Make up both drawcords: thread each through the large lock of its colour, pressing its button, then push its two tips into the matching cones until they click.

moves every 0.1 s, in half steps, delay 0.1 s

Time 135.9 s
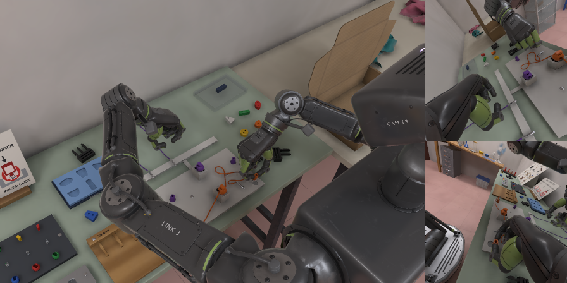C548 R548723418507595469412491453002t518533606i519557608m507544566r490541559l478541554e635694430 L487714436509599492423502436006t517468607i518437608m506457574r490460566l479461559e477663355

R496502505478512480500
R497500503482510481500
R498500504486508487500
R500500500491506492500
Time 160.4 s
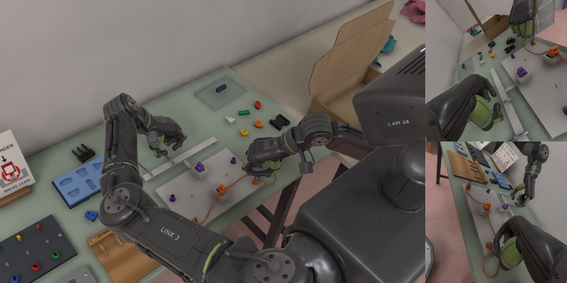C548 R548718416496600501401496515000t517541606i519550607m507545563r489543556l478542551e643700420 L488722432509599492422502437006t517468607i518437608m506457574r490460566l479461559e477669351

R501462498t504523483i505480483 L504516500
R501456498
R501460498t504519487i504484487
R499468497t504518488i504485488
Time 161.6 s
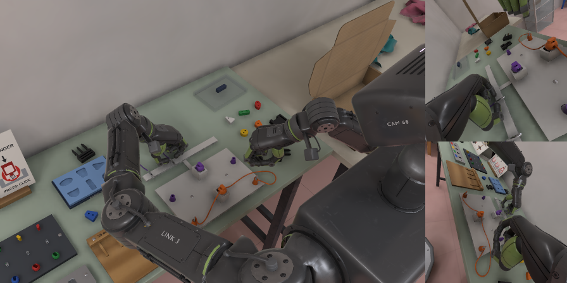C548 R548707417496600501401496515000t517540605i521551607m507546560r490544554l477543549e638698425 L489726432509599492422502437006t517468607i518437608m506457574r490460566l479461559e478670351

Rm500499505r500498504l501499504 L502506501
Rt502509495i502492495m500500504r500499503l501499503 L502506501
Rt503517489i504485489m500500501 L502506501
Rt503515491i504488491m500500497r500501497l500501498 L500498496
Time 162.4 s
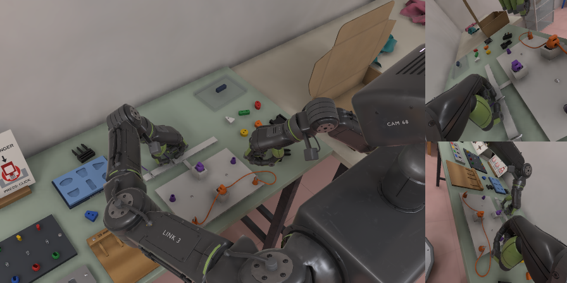C548 R548707417496600501401496515000t517540605i520551606m507544564r490542557l478542552e638698425 L489727433509599492422502437006t517468606i518437608m506457574r490460566l479461559e479670352

Rm500500502r500500501l501499501
Rt501503498i500498498m500500504r500499503l501499503 Lt500495500i500504500
Rt502512492i502489492m500499504r500499503l501499503
Rt503519486i503483486m500500501l500500501 Li500504500
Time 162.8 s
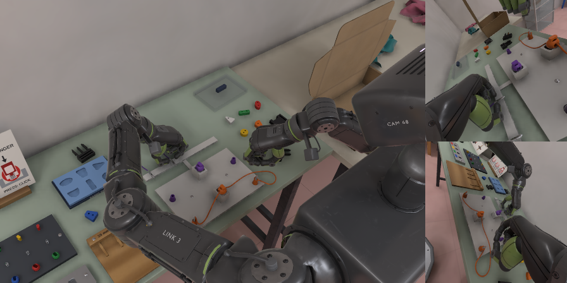C548 R548707417496600501401496515000t517540605i521552607m507544565r490542557l478541552e638698425 L489727433509599492422502437005t517468606i518438608m506457574r490460566l479461559e479670352

Rt503515489i504486489m500500497r500501497l500501498 Li500504500
Rt502511493i503490493r500501497 Li501504500
Rt501506496i502494496m500500497l500501498 Lt500503500i501504500
Rt501501499i502499499m500501497r499501498l500501498 Lt500504500i500504499
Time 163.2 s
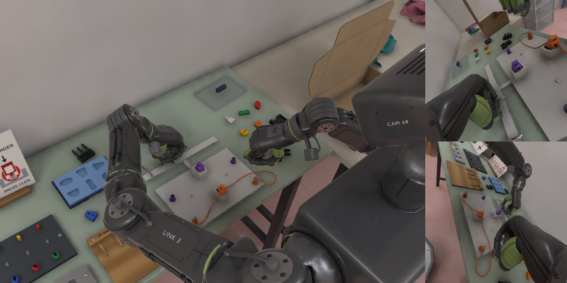C548 R548707417496600501401496515000t517541604i519551606m507544564r490543557l478542552e638698425 L489727433509599492422502437000t517463606i518443608m506457574r490460566l479461559e479670352

Rt500497501i499502501r499501498 Lt500500499i500501499
Ri497503502m500500501r499500500l500499500 L501500498t501491496i501506495m500500498r500500499l500500499
Rm500499504r500499503l501499502 Lt500496500i500502500m500500501r500500501l500500501
Rt501507496i501493496m500499505r500498504l501498504 L502500496t500500502i500499502r500500501l500500501
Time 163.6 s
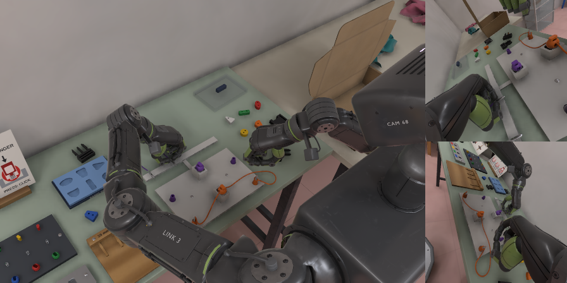C548 R548707417496600501401496515000t517539604i521553607m507545561r489543555l478542550e638698425 L489727433509599492422502437000t518463605i519447606m506457573r490460565l479461559e479670352

Rt503516490i503485489l501499503 L502500496t501494497i501505497m500499500r500500499l500500499
Rt504520486i503482485m499500500r501500500l501500500 Lt502485491i503513490m500500497r500500497l500500497
Rt503516490i502487490m500500497r500501497l500501498 L501502498t504478485i505520484l501500497
Rt503511493i503490493 Lm500500497r500500497l501499497
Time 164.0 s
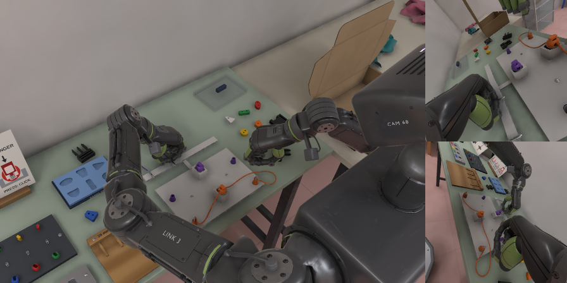C548 R548707417496600501401496515000t516541603i520551606m507544566r490542559l478541553e638698425 L489727433509599492422502437000t517462605i519447607m506456573r490460564l479461558e479670352

Rt502507496i501494496m500500497r500501498l500501498 Lt503480487i505520485m500500497r500500497
Rt502502499i502498499m500501497r500501498l500501498 Lm500500497r500500497l500500498
Rt501497501i501502501r500501498 Lm500500497r500500497l500500498
Rm500501501r499500500l500500501 L499500497
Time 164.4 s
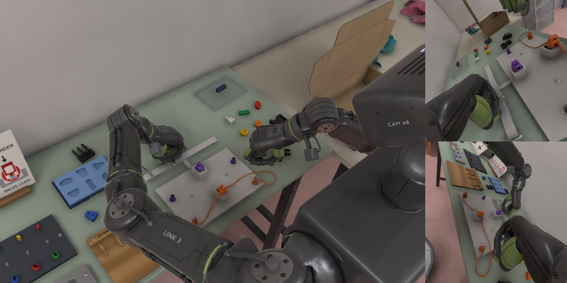C548 R548707417496600501401496515000t517541604i521551606m507545561r490543555l478542550e638698425 L489727433509599492422502437000t518461605i519447607m507457568r490460560l479460555e479670352

Ri499502501m500500504r500499503l501499503 Lm500500497r500499497l500499498
Rt501507496i501494496m500499505r500499504l501498504
R498498499497502501500t503517490i503485489r500499503 L499488497m500500497l500499498
R491498500493506501500t504520486i503482485m500500501r499500500l501500500 L499460497m500499498r499499499
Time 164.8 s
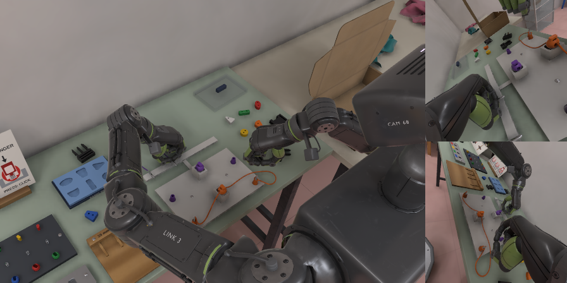C548 R548707417496600500401496515000t517541603i522551606m507544565r490542558l478541553e638698425 L489727433509599492422502437000t518461605i519447607m507457565r490459557l479459553e479670352

R485498504488510503500t503516490i502486490m500500497r500501497l500501498 L501436494502496501500
R482498505484512506500t503511493i503490493 L499430487503486499500
R481500505482514505500t503507496i502493496m500500497l500501498 L500440480503476499500t503480486m500499499r500499499l500499499
R478500506482516505500t502502499i502498499m500501497r500501498l500501498 L500464474503468499500
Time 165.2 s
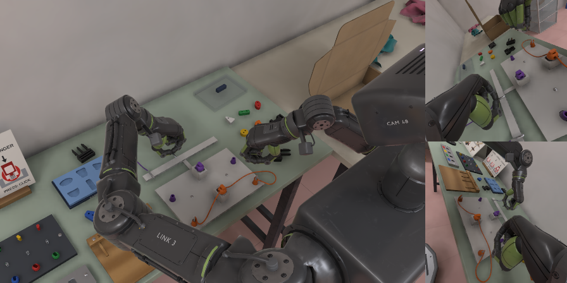C548 R545708418493599491403495523000t516541604i519551606m507544563r490543556l478541551e636700423 L489714431510599494427503432000t518461605i519447608m507456563r490458557l478459551e472667345

R477500508482516505500t501497501i501502501r500501498 L501484472503464499500
R477500508482514505500m500501501r499500500l501500500 L501494472503464497500e472502444
R479498508482514507500m500499504r500499503l501499502 L503496473503464497500
R480500506482516507500t502507496i501493496m500499505r500498504l501498504 L501496472503464497500
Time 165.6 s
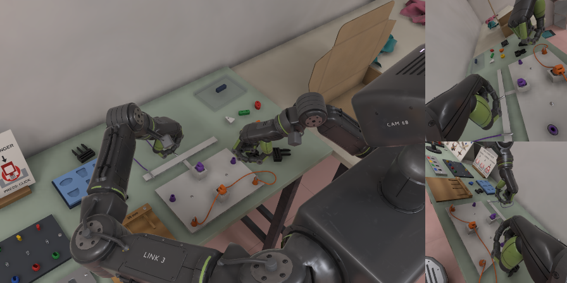C548 R540708419488597480406496534000t517539604i521552607m507545561r490543555l478542550e633701421 L489711427511599498444505417000t518461605i519447608m507455563r490458556l478458551e467668335

R480500506482516505500t503517490i503485490r500499503 L501494472503464497500
R480500506482514505500t504520486i502483486m500500501r500500501l500500501 L504494471503464499500
R480500506482514505500t503516489i501487490m500500497r500501497l500501498 L503496473503464499500
R482500507482516505500t504511493i503490493r500501497 L503496473503464499500
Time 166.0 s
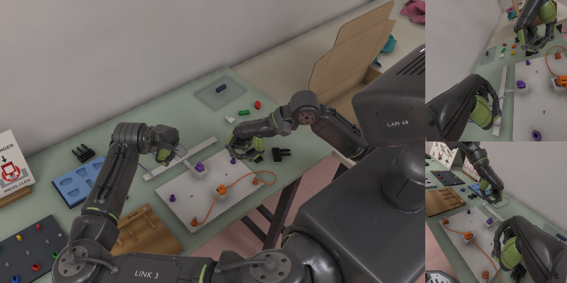C548 R534708420480592466411498546000t516541604i520550606m507544565r490542559l478541553e629704418 L490711420512599505473508404000t518461605i519447608m507455563r490458556l478458551e462668320

R482500507482516505500t503507496i502494496l500501498 L503496473503464497500
R480502506482514507500t502502499i501499499m500501497r500501498l500501498 L503496473503464497500
R480500506482514507500t502497501i501503501r500501498 L505496474503464499500
R479500508482516505500m500501501r499500500l501500500 L506496472503464499500
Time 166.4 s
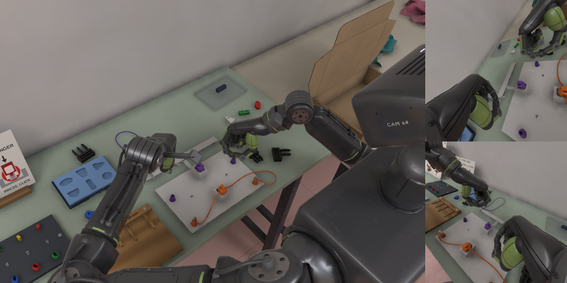C548 R530708421473586458416501555000t515541604i519551606m507545562r490543556l478542551e627706416 L490710415511599510496510401000t518461605i519447608m507455563r490458556l478458551e462670314

R480500506482516505500m500499504r500499503l501499502 L510496472503464499500
R480500506482514505500t501507496i501493496m500499505r500498504l501498504 L514500469503462499500
R482502507482514505500t503517490i503485489r500499503 L521502466503464497500e509520484
R482500507482516507500t503520486i503482486m500500501r500501500l500500501 L529504464503464497500e511524490
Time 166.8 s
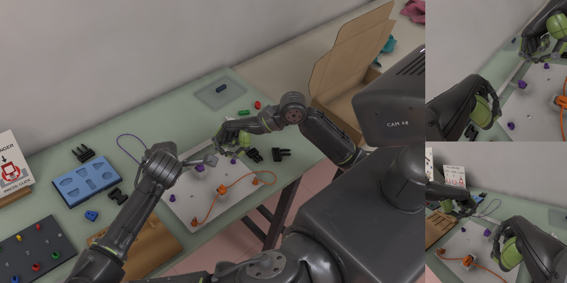C548 R524709423463578449424506565000t517541604i522551606m507544565r490542558l478540553e623709412 L493710408508598516527513404000t518461605i519447608m507455563r490458556l478458551e463675308

R481502505482516507500t503516489i502486489m500500497r500501497l500501498 L531508470503464499500e517534501
R481500505482514505500t503511493i503490493 L527514483503464499500e523540517
R482500507482514505500t503507496i502493496r500501498l500501498 L515520506503464499500e526540531
R482500507484514506500t502502499i502498499m500501497r500501498l500501498 L502528536503468499500e530538546
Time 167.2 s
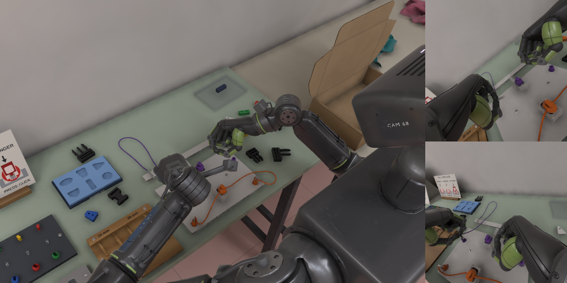C548 R520709424455569444431512571000t516541604i519551606m507544563r490543556l478541552e620711409 L498712403505598519549515414000t518461605i519448608m507455563r490458556l478458551e467680308

R487502505488512503500t501497501i501502501r500501498l500501498 L499530548503476499500e529532550
R490500502490508502500m500501501r499500500l501500500 L506520542502488501500
R496500500495504502500m500499504r500499503l501499503 L510508526502496501500
Rt501507496i501493496m500499505r500498504l501498504 L506500511
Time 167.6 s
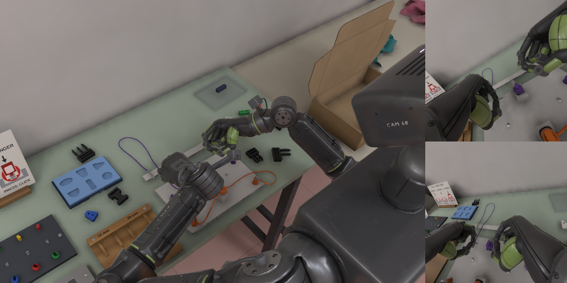C548 R516709426448562441437518575000t517539605i521553607m507545561r490543555l478542550e617712406 L498719412502598522563516424000t518461605i519448608m507455563r490458556l478458551e473687318

Rt503516490i503485490r500499503 L504498502500500500500
Rt504520486i503483486m500500501r500500501l501500500 L501498498
Rt503516489i501487490m500500497r500501497l500501498
R490506489t503512493i503490493r500501497 L506500501
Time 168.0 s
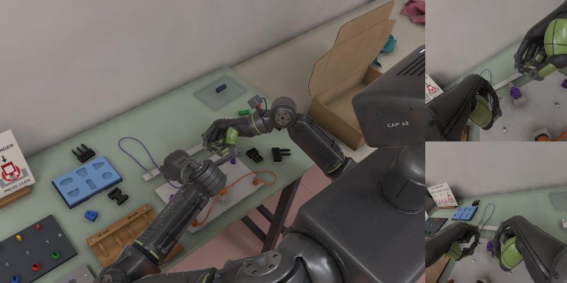C548 R516709425447561441437518575000t516541604i520550606m507544566r490542559l479541553e617712406 L499719414502598522564516425000t518461605i519448608m507455563r490458556l478458551e473688320

R463520469t503507496i502494496l500501498e481504488 L521504507500498500500
R455526463t502502499i502499499m500501497r500501498l500501498e485500495 L525504509500496500500
R476514479500502500500t502498501i501503501r500501498e495498502
R496502494m500501501r499500500l500500501
